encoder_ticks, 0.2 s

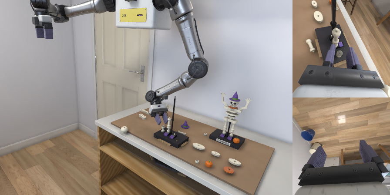R joints 61 60 -63 118 79 -98 53, 448 -304 1321, 0 0 -100, 0 100 0, 94. L joints -17 25 -66 84 -44 -100 -36, 91 263 897, 38 75 -54, 89 -45 0, 33. Torso joints 765. Base. Camera 920 828 1366, -73 -61 -32, -65 75 5
2745,2733,1334,3389,2941,933,2656,94,1858,2338,1299,3006,1550,906,1639,33,765,0,0,2048

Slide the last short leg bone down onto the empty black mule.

2745,2733,1334,3389,2942,933,2656,94,1858,2340,1316,3007,1562,904,1649,33,765,0,0,2048
